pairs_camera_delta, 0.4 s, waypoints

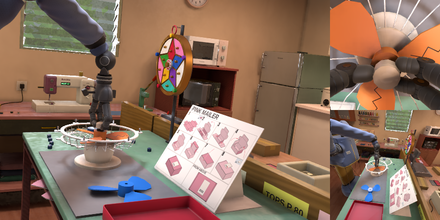R -251 71 1414, -10 98 16, -48 -19 86, 24, tips 0 -24 158, 15 23 160, -15 22 160. Base. Camera 1333, 10 -98 -16

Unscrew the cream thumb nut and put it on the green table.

position x=+1 y=-1 z=+1 rotation rx=+4.9 ry=-45.3 rz=-7.2 grip=-15 thumb thumb_x=+0 thumb_y=+8 thumb_z=-4 index index_x=+0 index_y=-7 index_z=-3 middle middle_x=+0 middle_y=-7 middle_z=-3 | base forward=+0 left=+0 turn_left=+0.0
